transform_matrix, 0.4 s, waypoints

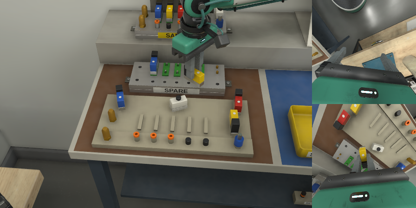R 600 -275 88, -1 0 -100, 9 100 0, 17. L 497 315 220, 0 0 -100, 0 100 0, 110. Base. Camera 226 255 636, 49 -50 -72, -75 -66 -5
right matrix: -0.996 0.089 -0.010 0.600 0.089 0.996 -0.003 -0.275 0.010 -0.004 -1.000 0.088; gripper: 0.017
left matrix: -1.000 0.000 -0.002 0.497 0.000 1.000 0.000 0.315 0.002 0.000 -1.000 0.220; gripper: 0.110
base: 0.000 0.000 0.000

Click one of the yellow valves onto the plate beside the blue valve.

right matrix: -0.769 0.639 -0.002 0.680 0.639 0.769 -0.002 -0.291 0.001 -0.003 -1.000 0.086; gripper: 0.000
left matrix: -1.000 0.000 -0.001 0.497 0.000 1.000 -0.001 0.316 0.001 -0.001 -1.000 0.220
base: 0.000 0.000 0.001
